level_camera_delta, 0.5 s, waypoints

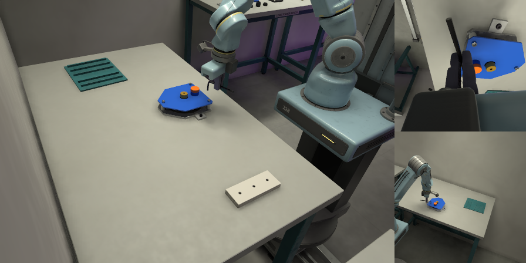R 93 453 804, -3 100 3, -61 1 -79, 3. Base. Camera 543, 4 62 78, 100 -6 0

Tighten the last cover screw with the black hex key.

R512511486499446500497 B500500500
